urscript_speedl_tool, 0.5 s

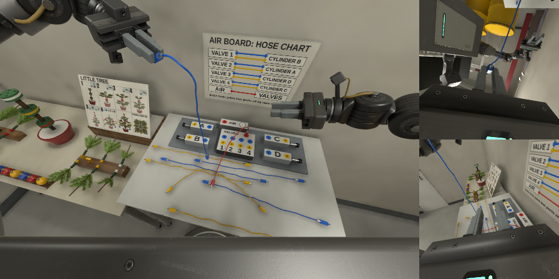R 204 307 351, -90 27 33, 34 0 94, 27. L -114 131 320, 75 26 -60, 62 1 78, 14. Base. Head 0 53. Camera 648, 0 80 61, 100 0 0

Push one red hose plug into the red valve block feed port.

speedl(in_tool([0.000, 0.000, 0.000, 0.00, 0.00, 0.00]), a=5) # right
rq_move(192) # right
speedl(in_tool([-0.040, -0.012, -0.006, 0.00, 0.00, 0.00]), a=5) # left
rq_move(254) # left
set_base([0.000, 0.000, 0.000])
set_head([0.00, 0.00])
